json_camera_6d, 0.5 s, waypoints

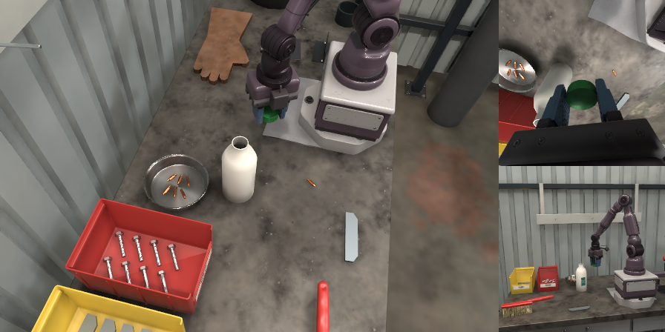R 42 -117 858, -5 56 83, 95 -24 22, 40. Camera 839, 5 -56 -83
{"arm": {"position": [0.042, -0.117, 0.858], "rotation": [-0.317, -0.796, 0.516, 0.947, -0.236, 0.217], "gripper": 0.040}}

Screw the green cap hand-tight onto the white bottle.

{"arm": {"position": [-0.004, -0.100, 0.761], "rotation": [-0.830, -0.486, 0.275, 0.556, -0.675, 0.485], "gripper": 0.030}}
